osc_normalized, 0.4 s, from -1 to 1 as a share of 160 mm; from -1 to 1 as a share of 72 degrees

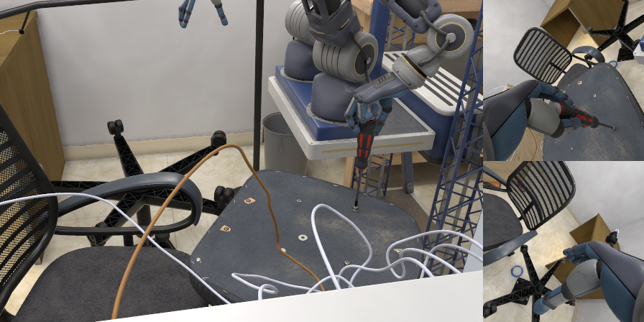R 521 8 952, 0 0 -100, 100 0 0, 81, tips 13 -10 103, 18 89 104, 3 90 105, -11 90 102. L 261 425 854, 4 0 -100, -97 24 -4, 21, tips 13 -20 104, 21 -52 105, 7 -55 105, -8 -36 47. Camera 650 1224 1289, -16 -84 -51, -98 18 1

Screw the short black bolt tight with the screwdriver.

[0.000, 0.001, 0.000, 0.000, 0.000, 0.000, -1.00, 0.000, 0.000, 0.000, 0.000, 0.000, 0.000, 0.000, 0.000, 0.000, 0.000, 0.000, 0.000, 0.004, 0.012, -0.009, -0.001, -0.004, 0.426, 0.87, 0.000, 0.000, 0.000, 0.000, 0.000, 0.000, 0.000, 0.000, 0.000, 0.000, 0.000, 0.000]
